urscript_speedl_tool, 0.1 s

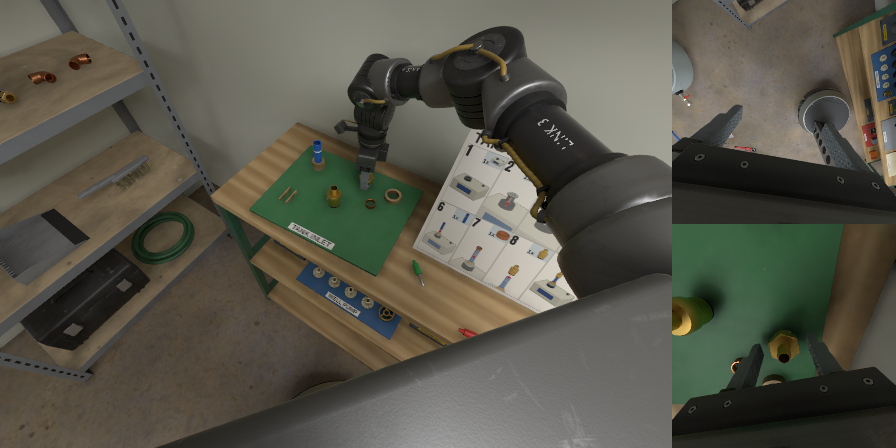R 86 607 586, 0 100 0, 27 0 96, 60. L -601 263 60, 0 100 0, 95 0 30, 110. Base. Camera 643, 0 82 57, 100 0 0

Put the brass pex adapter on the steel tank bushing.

speedl(in_tool([0.000, 0.000, 0.000, 0.00, 0.00, 0.00]), a=5) # right
rq_move(115) # right
speedl(in_tool([0.000, 0.000, 0.000, 0.00, 0.00, 0.00]), a=5) # left
rq_move(0) # left
set_base([0.000, 0.000, 0.00])
